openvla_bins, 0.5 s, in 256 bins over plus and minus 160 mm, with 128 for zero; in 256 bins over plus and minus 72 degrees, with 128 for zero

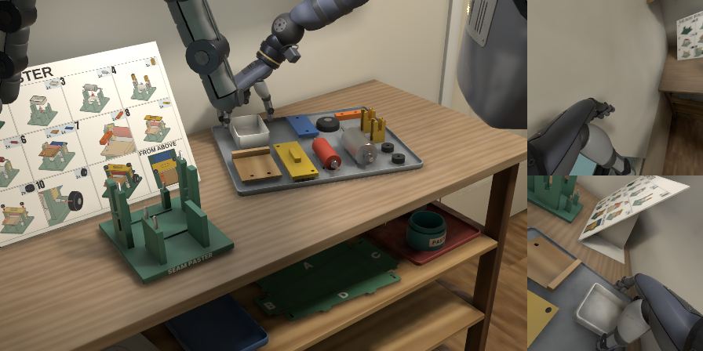R -36 -130 1411, 4 87 48, -97 15 -19, 91, tips 15 -6 124, 24 100 125, 6 100 125, -10 40 66, -21 39 60. L -78 -44 303, 4 87 48, 99 2 -12, 96, tips 15 12 123, 21 -106 124, 4 -106 125, -13 -107 122, -28 -104 102. Base. Camera 619, -4 -87 -48

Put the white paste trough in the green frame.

129 136 133 128 128 128 242 128 128 128 128 128 128 128 128 128 128 128 128 128 128 128 128 128 128 128 128 128 255 128 128 128 128 128 128 128 128 128 128 128 128 128 128 128 128 128 128
